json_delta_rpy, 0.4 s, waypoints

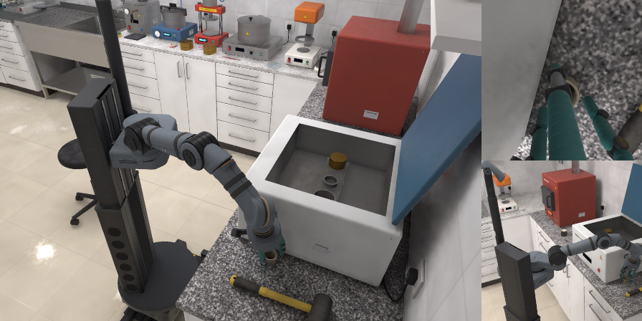R 560 -367 47, 17 28 -95, 63 -77 -11, 65. Base. Camera 481 -1080 978, -3 79 -61, 100 5 2

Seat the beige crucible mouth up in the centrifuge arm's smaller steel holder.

{"arm": {"position": {"x": 1.3, "y": 0.6, "z": -5.0}, "rotation": {"roll": -0.1, "pitch": -0.1, "yaw": 0.0}}, "base": {"forward": 0.0, "left": 0.1, "turn_left": 0.0}}
